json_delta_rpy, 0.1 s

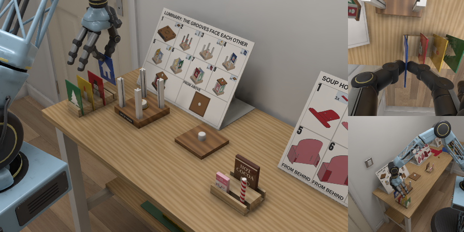R 691 244 176, 1 0 -100, -98 21 -1, 0, tips 0 -13 176, 30 113 166, 0 10 178, -30 113 165. Camera -317 -746 875, 68 47 -57, 57 -82 -1

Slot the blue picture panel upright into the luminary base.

{}
